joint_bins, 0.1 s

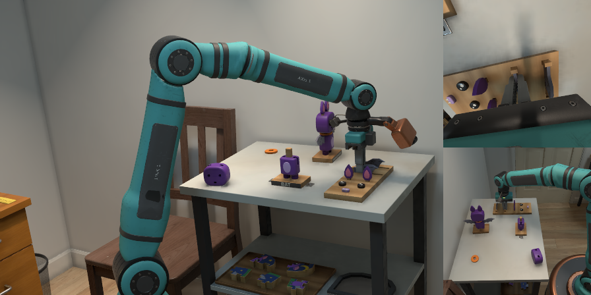R joints 52 12 101 0 67 50, 485 -551 31, 0 0 -100, 98 -22 0, 5. Camera -1239 -808 642, 89 36 -28, 35 -93 -10

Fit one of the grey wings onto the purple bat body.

128 126 127 128 131 128 0
